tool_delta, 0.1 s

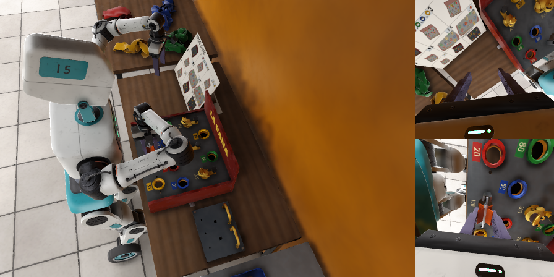R -193 1241 743, 5 99 -16, 95 0 30, 38. L -173 1071 1138, 0 100 0, -22 0 -98, 80. Base. Camera 1400, 5 83 56, 100 -6 0

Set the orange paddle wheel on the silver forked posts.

R501500507500500500463 B500500500
